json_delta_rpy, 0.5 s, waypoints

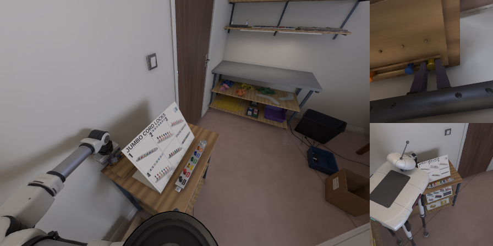R 731 282 42, 11 12 -99, -74 68 0, 17. Base. Camera 251 -21 680, 72 -19 -66, -25 -97 0

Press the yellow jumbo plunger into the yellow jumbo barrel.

{"arm": {"position": {"x": 2.4, "y": -35.1, "z": 182.1}, "grip": 0.00}, "base": {"forward": -0.1, "left": -0.2, "turn_left": 0.0}}
